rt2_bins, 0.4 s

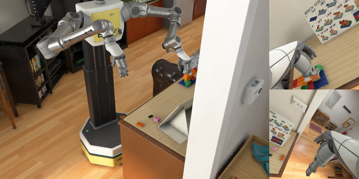R 660 -200 457, 0 0 -100, 100 0 0, 104, tips 9 -10 133, 25 112 135, 7 113 135, -11 113 131. L 500 420 160, 0 1 -100, -96 -26 -1, 43, tips 14 -21 134, 26 -80 135, 7 -80 135, -11 -43 71. Base. Camera 1773 -791 1187, -70 43 -57, 53 85 -2

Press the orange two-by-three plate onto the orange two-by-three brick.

0 128 128 128 128 128 128 0 128 128 128 128 128 128 128 128 128 128 128 128 128 128 128 128 128 128 82 124 152 127 122 103 127 128 155 85 128 128 128 128 128 128
